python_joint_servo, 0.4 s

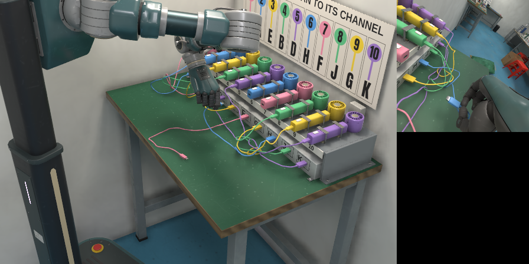R joints 80 51 -112 117 -110 105 10, 379 -260 123, 8 -5 -100, -45 -90 1, 0, tips 17 40 106, 19 54 108, 7 45 63, -10 43 55, -22 42 50. Torso joints 794. Base. Camera -645 -1069 892, 64 54 -55, 65 -76 0
arm.servo_j([1.397, 0.895, -1.954, 2.046, -1.924, 1.831, 0.169])
arm.gripper.move(0.000)
arm.move_thumb(0.017, 0.040, 0.106)
arm.move_index(0.019, 0.054, 0.108)
arm.move_middle(0.007, 0.045, 0.063)
arm.move_ring(-0.010, 0.043, 0.055)
arm.move_little(-0.022, 0.042, 0.050)
torso.move(0.794)
base.move(0.000, 0.000, 0.000)

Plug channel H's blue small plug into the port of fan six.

arm.servo_j([1.449, 0.843, -1.996, 1.930, -1.997, 1.760, -0.088])
arm.move_thumb(0.019, 0.051, 0.100)
arm.move_index(0.021, 0.044, 0.102)
arm.move_ring(-0.011, 0.042, 0.055)
arm.move_little(-0.021, 0.042, 0.051)
